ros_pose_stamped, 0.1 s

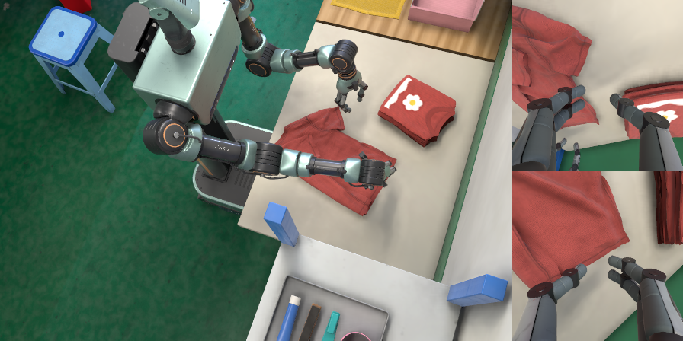R 635 -52 88, 9 27 -96, 58 77 28, 30, tips 0 -24 146, 12 23 147, -12 22 147. L 477 169 113, 21 -19 -96, 59 81 -3, 35, tips 0 26 146, 12 -25 147, -12 -26 147. Base. Camera 651 -540 1695, -25 22 -94, 93 34 -16
right_pose: {position: {x: 0.6354, y: -0.0522, z: 0.0878}, orientation: {x: 0.309, y: 0.940, z: 0.146, w: 0.002}}
right_gripper: {position: 0.0298}
right_thumb: {thumb_x: 0.0000, thumb_y: -0.0243, thumb_z: 0.1458}
right_index: {index_x: 0.0115, index_y: 0.0230, index_z: 0.1469}
right_middle: {middle_x: -0.0115, middle_y: 0.0223, middle_z: 0.1471}
left_pose: {position: {x: 0.4772, y: 0.1692, z: 0.1128}, orientation: {x: 0.304, y: 0.942, z: -0.058, w: 0.129}}
left_gripper: {position: 0.0351}
left_thumb: {thumb_x: 0.0000, thumb_y: 0.0264, thumb_z: 0.1459}
left_index: {index_x: 0.0115, index_y: -0.0254, index_z: 0.1470}
left_middle: {middle_x: -0.0115, middle_y: -0.0261, middle_z: 0.1470}
base: {forward: 0.0000, left: 0.0000, turn_left: 0.000}

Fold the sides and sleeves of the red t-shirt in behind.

right_pose: {position: {x: 0.6355, y: -0.0519, z: 0.0876}, orientation: {x: 0.309, y: 0.940, z: 0.146, w: 0.002}}
right_gripper: {position: 0.0299}
right_thumb: {thumb_x: 0.0000, thumb_y: -0.0240, thumb_z: 0.1458}
right_index: {index_x: 0.0115, index_y: 0.0224, index_z: 0.1468}
right_middle: {middle_x: -0.0115, middle_y: 0.0216, middle_z: 0.1470}
left_pose: {position: {x: 0.4774, y: 0.1696, z: 0.1125}, orientation: {x: 0.304, y: 0.942, z: -0.059, w: 0.128}}
left_gripper: {position: 0.0348}
left_thumb: {thumb_x: 0.0000, thumb_y: 0.0257, thumb_z: 0.1459}
left_index: {index_x: 0.0115, index_y: -0.0247, index_z: 0.1469}
left_middle: {middle_x: -0.0115, middle_y: -0.0263, middle_z: 0.1470}
base: {forward: 0.0081, left: -0.0503, turn_left: 0.112}
